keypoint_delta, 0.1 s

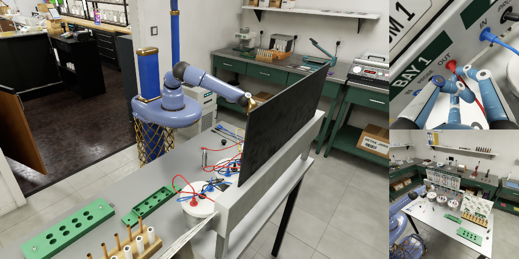R 361 583 853, 48 51 -72, -63 77 13, 18, tips 0 27 100, 8 7 144, -10 8 144. Base. Camera 794, 1 51 86, 100 -2 0

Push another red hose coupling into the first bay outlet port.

R497501503490511501510486497t500501502i486496492m516495491 B500500500
